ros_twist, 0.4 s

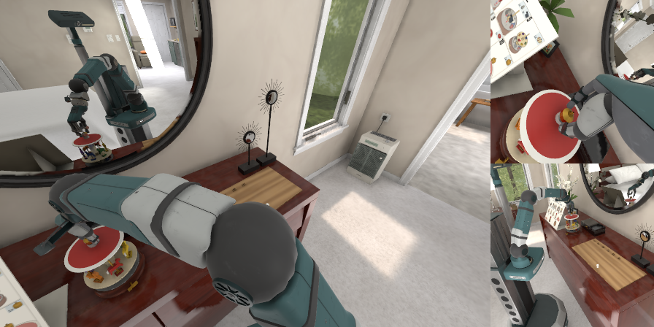R 295 603 216, 0 0 -100, 39 92 0, 17, tips 12 24 124, 18 69 125, 6 45 69. Base. Camera 27 174 675, 80 0 -60, 0 -100 0

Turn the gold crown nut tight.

twist: {linear: {x: 0.000, y: 0.000, z: 0.000}, angular: {x: 0.00, y: 0.00, z: 0.00}}
gripper: {position: 0.000}
thumb: {thumb_x: -0.012, thumb_y: 0.027, thumb_z: 0.000}
index: {index_x: 0.012, index_y: -0.027, index_z: -0.003}
middle: {middle_x: 0.000, middle_y: 0.000, middle_z: 0.000}
cmd_vel: {linear: {x: 0.000, y: 0.000}, angular: {z: 0.000}}
